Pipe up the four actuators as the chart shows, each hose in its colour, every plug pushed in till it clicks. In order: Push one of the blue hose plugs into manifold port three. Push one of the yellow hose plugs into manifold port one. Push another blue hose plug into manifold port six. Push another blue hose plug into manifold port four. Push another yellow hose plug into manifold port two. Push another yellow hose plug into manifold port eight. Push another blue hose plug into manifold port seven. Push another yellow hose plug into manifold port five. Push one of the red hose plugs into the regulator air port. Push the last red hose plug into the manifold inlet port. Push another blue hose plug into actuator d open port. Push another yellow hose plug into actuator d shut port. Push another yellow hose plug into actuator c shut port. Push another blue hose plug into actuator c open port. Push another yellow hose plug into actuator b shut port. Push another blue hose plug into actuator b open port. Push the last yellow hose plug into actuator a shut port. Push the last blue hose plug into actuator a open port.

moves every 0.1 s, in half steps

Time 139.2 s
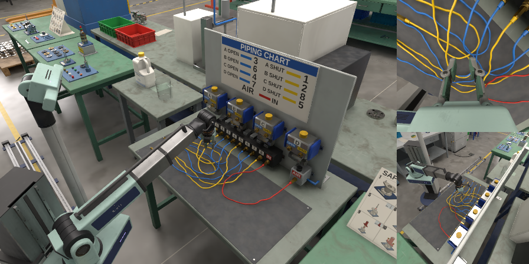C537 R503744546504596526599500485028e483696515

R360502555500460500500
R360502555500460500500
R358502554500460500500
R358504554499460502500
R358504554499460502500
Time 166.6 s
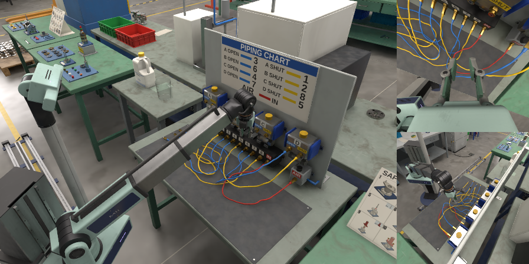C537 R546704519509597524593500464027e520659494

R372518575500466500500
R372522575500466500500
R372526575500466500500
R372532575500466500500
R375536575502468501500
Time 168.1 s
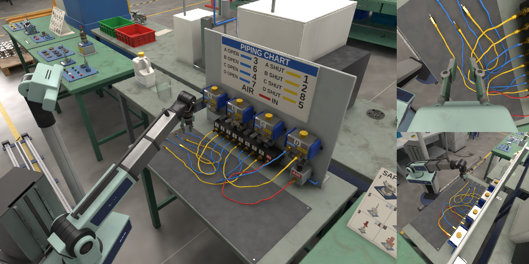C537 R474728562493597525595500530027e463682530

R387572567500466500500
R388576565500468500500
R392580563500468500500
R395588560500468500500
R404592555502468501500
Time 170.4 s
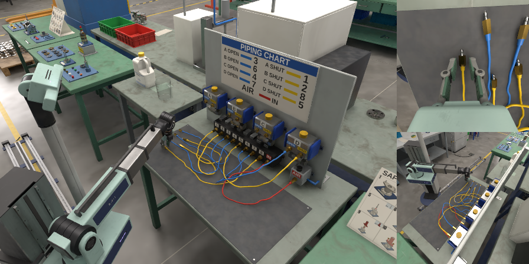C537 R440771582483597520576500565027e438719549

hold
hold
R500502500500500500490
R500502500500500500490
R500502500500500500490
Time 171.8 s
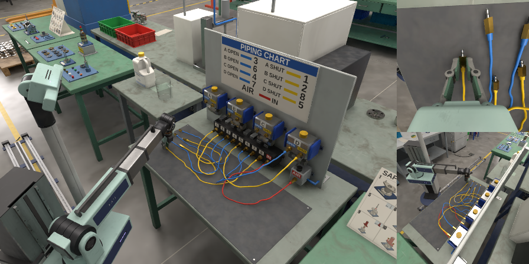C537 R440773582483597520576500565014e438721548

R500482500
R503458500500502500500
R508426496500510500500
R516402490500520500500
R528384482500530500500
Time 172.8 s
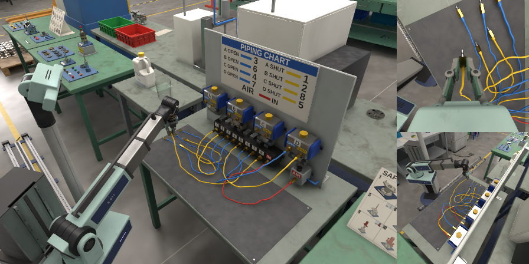C537 R454739573491597524593500537014e445693540

R601418433500540500500
R606428427500540500500
R610436425500540500500
R612446422500540500500
R617452420500540500500
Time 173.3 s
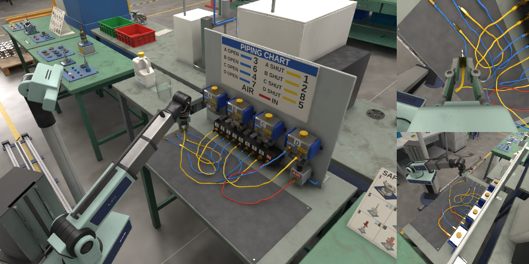C537 R475725558497596526599500511014e460680527

R618460419500540500500
R621466418500542500500
R621470418500542500500
R622472417500540500500
R622474417498540499500
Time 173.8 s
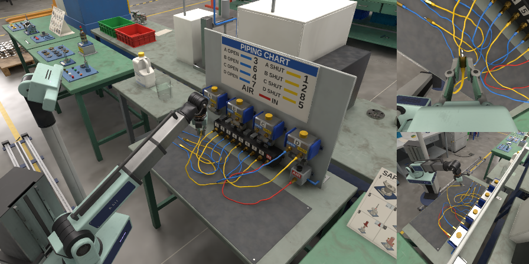C537 R498719542504596527599501483014e477674513

R623476418498540499500
R625478419498540499500
R625478422500540500500
R627480424501540498500
R627480426501542498500
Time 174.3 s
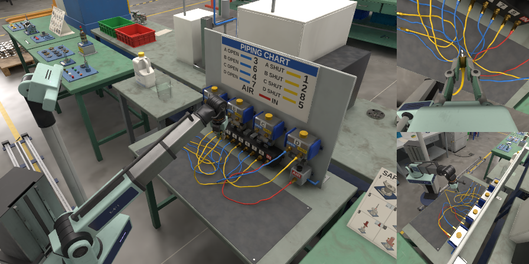C537 R522714527511596525590501457014e495670501

R630482429498542499500
R634486437498542499500
R637492448498540499500
R636506478500540500500
R630520507500538500500
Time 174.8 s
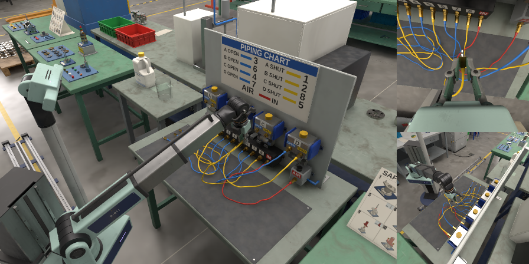C537 R548713517517596520575501434014e516667494

R615534537500534500500
R597538553500528497500
R576536553
R555528543
R534518528
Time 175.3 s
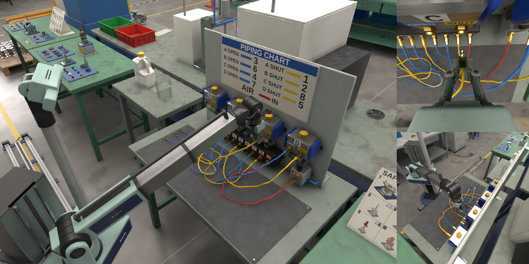C537 R564719525521596517565500424014e532672504

hold
hold
hold
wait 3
R506498505
R512498510500500503500
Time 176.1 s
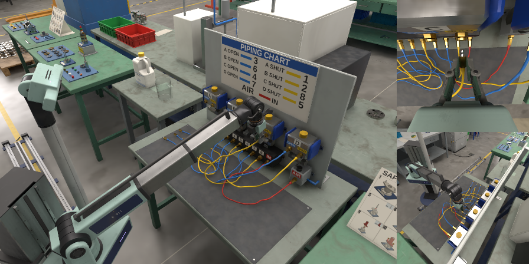C537 R567720527521596517565500424014e534673505

R518498515
R520500517
R520500517500500500500
R517500517
R517500514
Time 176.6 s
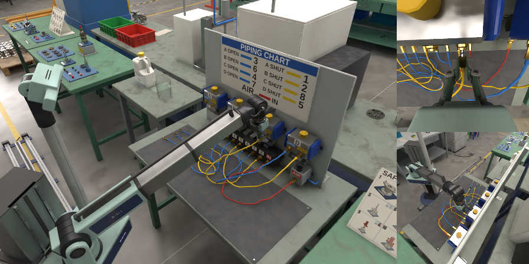C537 R570720530520596518565501424014e538673508

R515500513501500498500
R514500512
hold
R508500506
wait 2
R511500509
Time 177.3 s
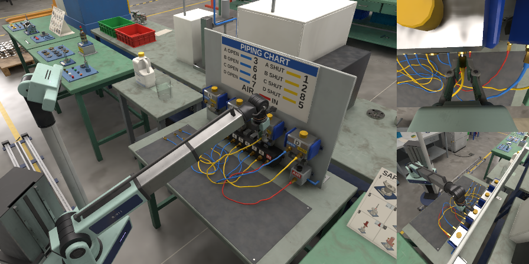C537 R571720531520596517565501424014e540673509

R514500512503500497500
R518500515
R520500517
hold
hold
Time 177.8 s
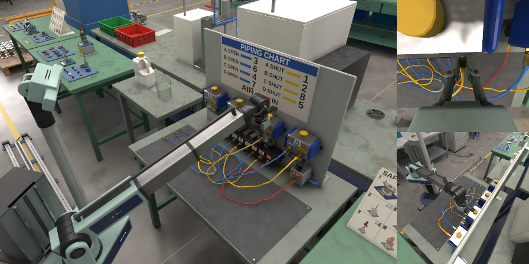C537 R572720532519597517565501424014e541673510

hold
R508500506
R502500501501500498500
R498500499
R495500496
hold
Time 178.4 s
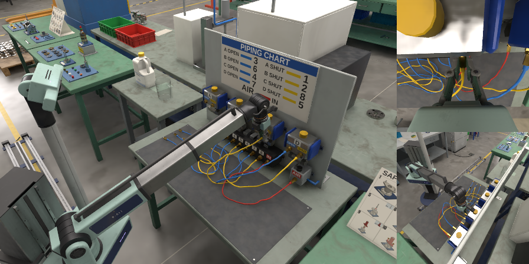C537 R572720532520596518564501424014e540673510

hold
hold
R495500496499500502513
hold
hold
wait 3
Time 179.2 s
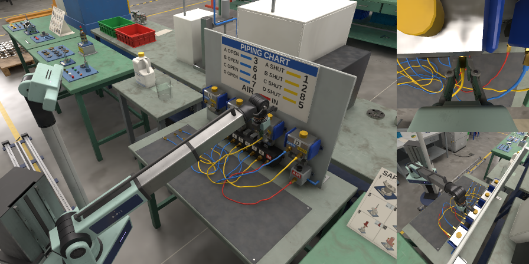C537 R572720532520596518564501424015e540673510

hold
hold
R497492497
R492472494
R480448486500496500500
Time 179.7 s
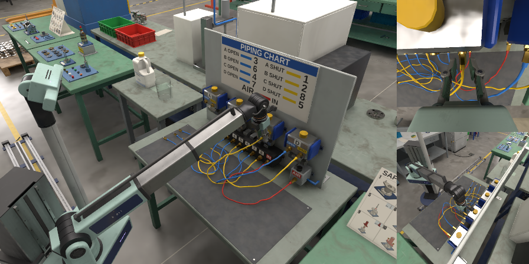C537 R571718531520596517564501424028e540672509

R464424480500490500500
R442418488500480500500
R413430510500468500500
R388450537500460500500
R373470558500456500500
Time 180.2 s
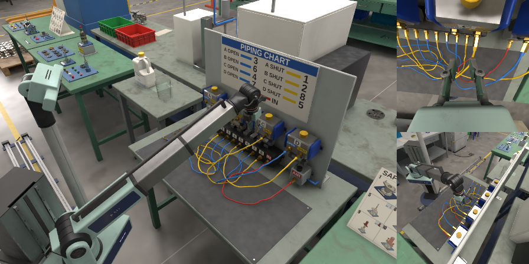C537 R557705532517596521577500436028e530660508

R368480570500454500500
R369490573500454500500
R369496575500454500500
R368500577500454500500
R369504578500454500500
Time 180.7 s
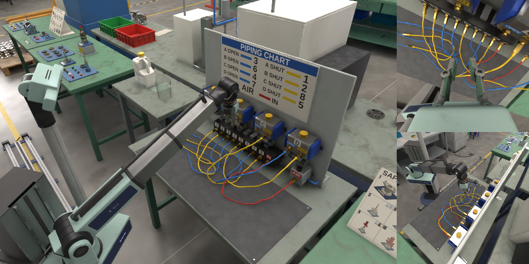C537 R531703547510596525593500462028e509658518

R371510579500454500500
R372518578500454500500
R372526578499454502500
R370532577500454503500
R373538576500454503500
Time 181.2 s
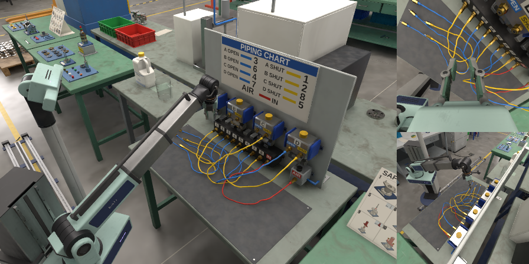C537 R506707562502597526600500492028e491662530

R375544575502454501500
R377550575500454500500
R379556573500454500500
R381560570500454500500
R383564569500454500500
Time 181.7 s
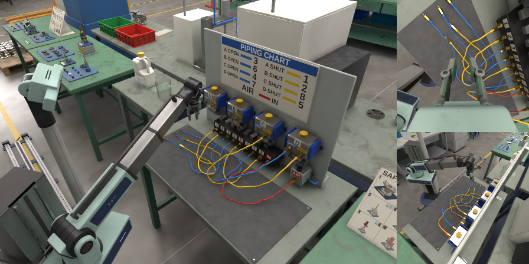C537 R483718576494597525597500523028e473671543

R385570568500454500500
R385576568500454500500
R388578568502454501500
R391582565502454501500
R393586562500454500500
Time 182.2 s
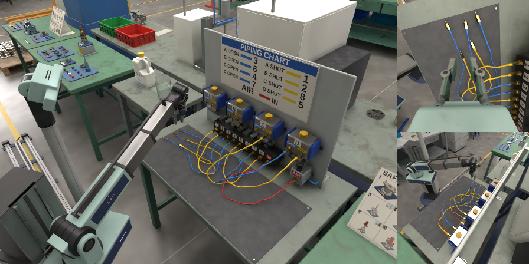C537 R461732590486597522585500552028e458683555

R397592560500454500500
R401596558500454500500
R411602553500456500500
R424602544500458500500
R442596532500466500500
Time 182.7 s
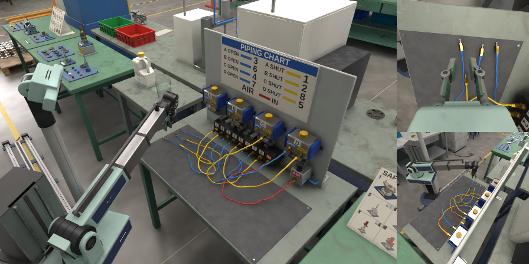C537 R443752600481597517566500575028e444700568

R464582522500474500500
R478560513
R491538505
hold
hold
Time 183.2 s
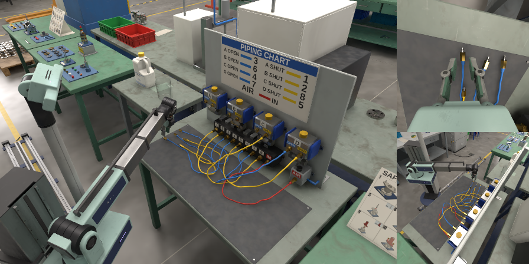C537 R439761602479597515559500581028e441710571

hold
hold
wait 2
R500516500
R500532500500504500500
R500550500
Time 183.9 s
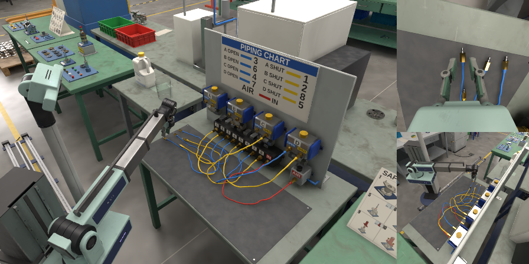C537 R440764602480597515560500580028e441712571

R500556500502504501500
R500550500
R502540501500502500500
R500526500
hold
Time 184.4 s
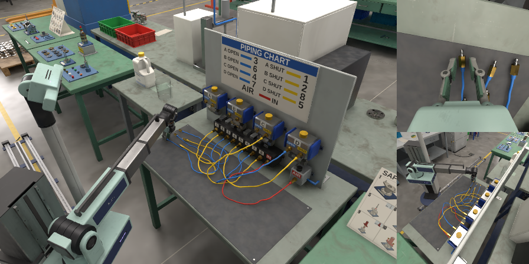C537 R440772602479597516561500579028e441720571

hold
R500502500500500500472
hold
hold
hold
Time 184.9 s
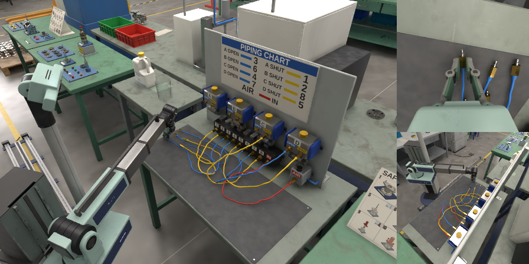C537 R439773602480597516561500579013e441720571

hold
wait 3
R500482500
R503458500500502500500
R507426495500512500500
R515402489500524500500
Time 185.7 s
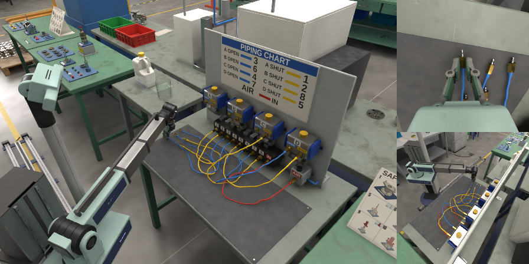C537 R440768602480597516562500578013e441716571

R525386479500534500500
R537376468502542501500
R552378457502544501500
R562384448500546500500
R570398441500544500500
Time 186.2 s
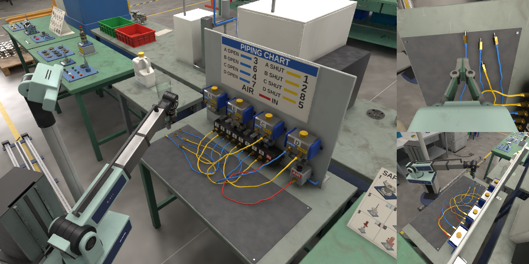C537 R447745596485596521581500559000e445696562

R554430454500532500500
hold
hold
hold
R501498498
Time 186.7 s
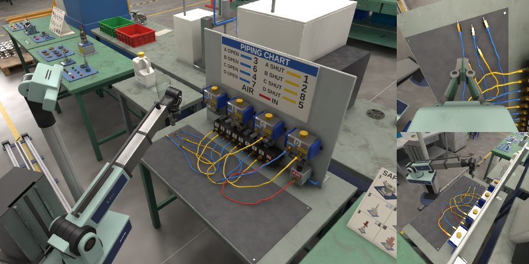C537 R454736591488596523588500547000e449689556

R496504505500498500528
R489514517500496500500
R479528532500492500500
R467544548500490500500
R460560563500486500500
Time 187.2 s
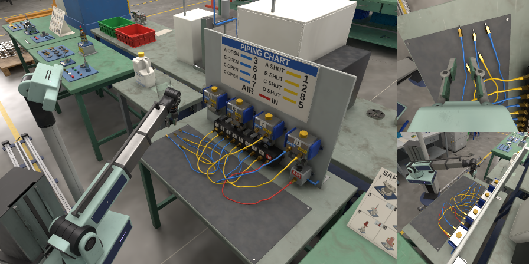C537 R451741595487596523586500551028e448691560

R454574571500484500500
R452582572500482500500
R456584565500482500500
R465578551500484500500
R476568535
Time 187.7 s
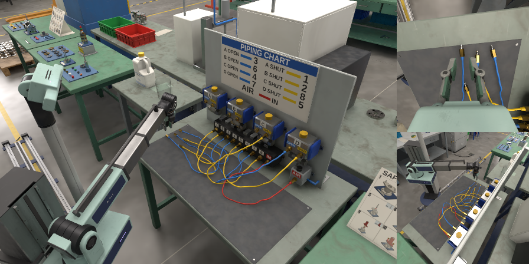C537 R443756608484597521580500560028e442704573

R487552518500494500500
R495532509
hold
R499506502
hold
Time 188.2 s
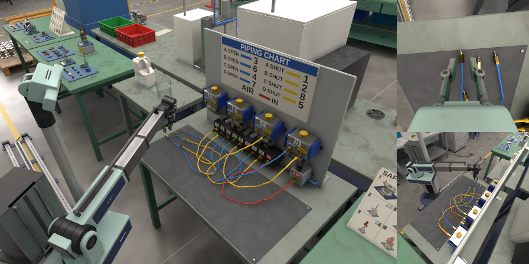C537 R441761610484597521579500562028e441710575

hold
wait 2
R500516497
R500534494500498500500
R501550493
R501556493500496500500
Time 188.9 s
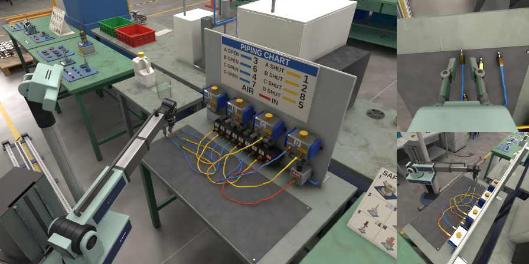C537 R441767609484597520578500562028e441714575

R500550494
R501542496
R500526497
hold
hold
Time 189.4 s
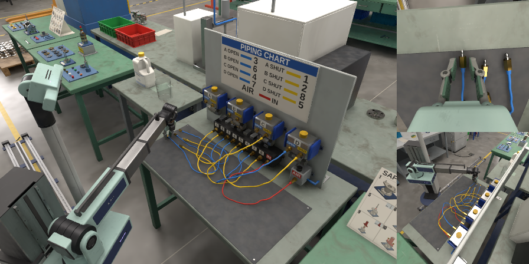C537 R441773608483597520578500563028e441720574

R500502500500500500472
hold
hold
hold
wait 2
R502484501
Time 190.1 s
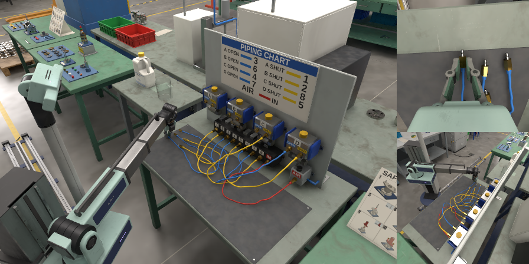C537 R441773608483596520577500563012e441720574

R503460500498502499500
R508426494500510500500
R513400487500522500500
R525384477500530500500
R537376466500536500500
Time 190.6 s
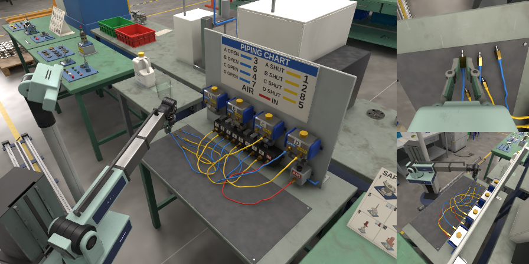C537 R443759607485597522583500556012e441708572

R550376453500538500500
R563384443500540500500
R574394434500540500500
R581406425500540500500
R591418417500540500500
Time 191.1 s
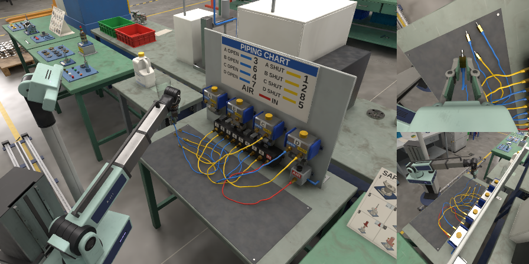C537 R455737596491596525594500533012e449689560

R595428412500540500500
R599436410500540500500
R601446407500540500500
R604452404500540500500
R605460403500540500500
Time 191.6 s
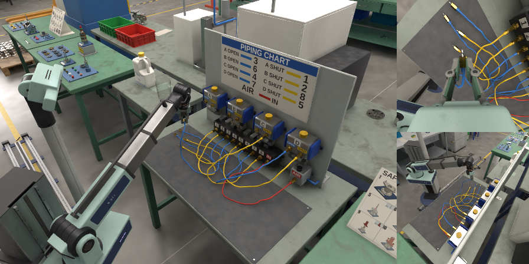C537 R474725578498596527600500506012e462678544

R605466403500540500500
R606470401500540500500
R606472401500540500500
R609474401498540499500
R611476402498540499500
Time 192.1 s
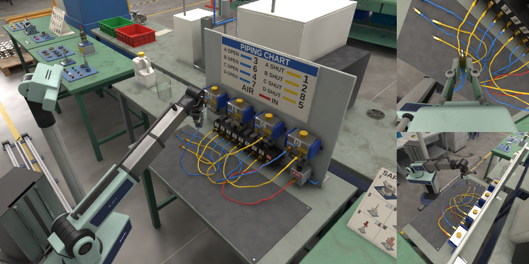C537 R495718559505596527598501479012e476673527

R612478404500540497500
R614478405501540498500
R614478408501540498500
R616480409500540500500
R619484414498540499500
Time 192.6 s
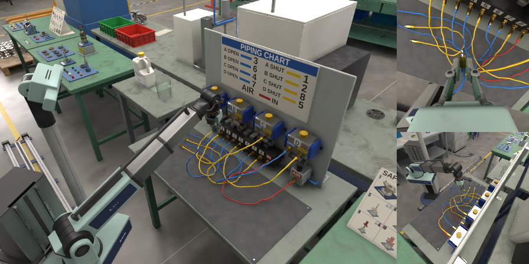C537 R517714541512596525589500454013e492669512

R623486418498540499500
R629492430498540499500
R629506462500540500500
R625520498500538500500
R612532531500534500500
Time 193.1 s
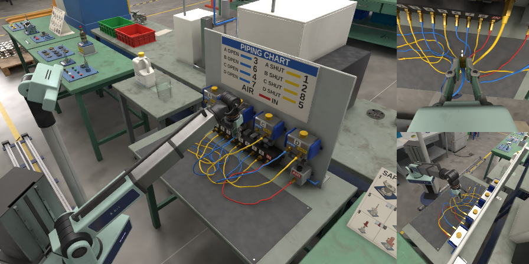C537 R541714529518596520573501432013e512668505

R597536550500526497500
R575536550500516497500
R558530543
R534518528500504500500
hold
